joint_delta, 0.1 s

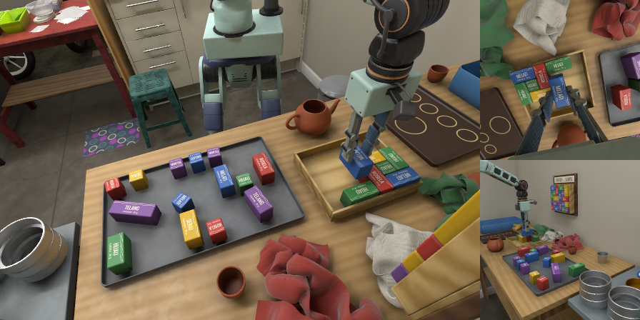R joints -21 49 10 67 -9 64 13, 590 282 919, 1 0 -100, 32 -95 0, 34. Torso joints 336. Camera 982 67 1352, -65 -7 -75, -2 100 -8

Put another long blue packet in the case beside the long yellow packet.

R501501501506501492500496
